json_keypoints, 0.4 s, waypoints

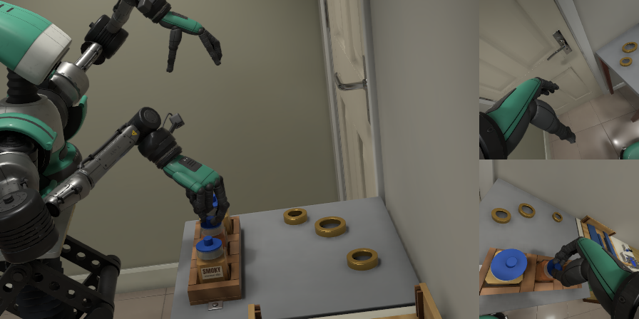R 411 -275 1014, 0 1 -100, 88 -47 0, 9, tips 15 35 124, 23 58 125, 6 60 125, -10 42 56, -22 42 51. L 424 169 1220, 0 0 -100, -100 0 0, 96, tips 15 12 123, 21 -106 124, 4 -106 125, -13 -107 122, -28 -104 102. Base. Camera 451 -1587 1623, 3 93 -36, 99 -8 -14
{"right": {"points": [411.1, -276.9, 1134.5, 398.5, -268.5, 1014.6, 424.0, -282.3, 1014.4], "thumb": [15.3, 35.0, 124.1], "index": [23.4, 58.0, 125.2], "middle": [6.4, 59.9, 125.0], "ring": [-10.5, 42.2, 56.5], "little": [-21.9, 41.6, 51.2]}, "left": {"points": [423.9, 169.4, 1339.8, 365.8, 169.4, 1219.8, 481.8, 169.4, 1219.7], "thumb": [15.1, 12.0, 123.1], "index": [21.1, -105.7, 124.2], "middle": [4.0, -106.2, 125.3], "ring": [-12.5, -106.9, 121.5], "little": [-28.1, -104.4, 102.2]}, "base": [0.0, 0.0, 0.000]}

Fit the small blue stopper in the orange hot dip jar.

{"right": {"points": [411.4, -276.6, 1138.0, 402.4, -270.7, 1018.0, 420.0, -280.2, 1017.9], "thumb": [16.0, 42.7, 122.1], "index": [22.6, 53.9, 124.4], "middle": [6.2, 55.9, 124.3], "ring": [-10.7, 42.4, 56.4], "little": [-21.1, 40.8, 51.5]}, "left": {"points": [424.1, 169.0, 1340.3, 366.1, 169.0, 1220.3, 482.1, 169.0, 1220.3]}}
